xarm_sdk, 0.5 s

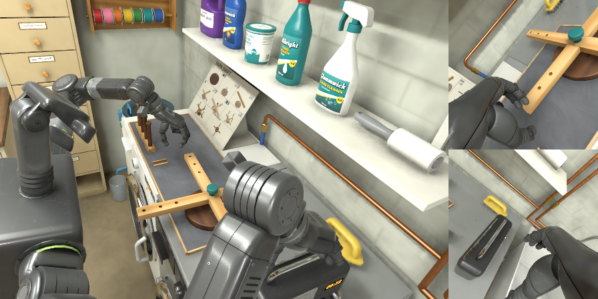R 438 -400 334, 0 0 -100, 100 0 0, 96, tips 15 -12 123, 21 106 124, 4 106 125, -13 107 122, -28 104 102. L 449 260 151, 0 -1 -100, -92 38 0, 37, tips 15 -21 124, 24 -73 125, 6 -73 125, -10 -41 65, -22 -40 58. Base. Camera 167 -611 762, 41 72 -57, 89 -44 8
right.set_servo_cartesian([438.1, -400.0, 333.5, -179.9, -0.1, 90.0])
right.set_gripper_position(850)
right.move_thumb(15.0, -12.0, 123.1)
right.move_index(21.1, 105.6, 124.2)
right.move_middle(3.9, 106.3, 125.3)
right.move_ring(-12.5, 106.7, 121.6)
right.move_little(-28.1, 104.4, 102.2)
left.set_servo_cartesian([449.4, 260.5, 151.3, -179.9, -0.3, -112.4])
left.set_gripper_position(327)
left.move_thumb(15.1, -21.0, 124.4)
left.move_index(23.6, -72.9, 125.2)
left.move_middle(6.0, -73.1, 125.1)
left.move_ring(-9.9, -41.0, 64.9)
left.move_little(-21.6, -39.8, 58.3)
base.move(0.0, 0.0, 0.0)

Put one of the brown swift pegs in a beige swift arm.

right.set_servo_cartesian([437.9, -399.8, 333.4, -179.8, 0.0, 90.0])
left.set_servo_cartesian([419.1, 389.9, 156.7, -180.1, 0.1, -90.8])
left.set_gripper_position(326)
left.move_thumb(15.0, -21.1, 124.4)
left.move_index(23.6, -72.3, 125.2)
left.move_ring(-9.9, -40.0, 65.5)
left.move_little(-21.2, -38.8, 59.7)
base.move(0.0, -0.1, 0.0)
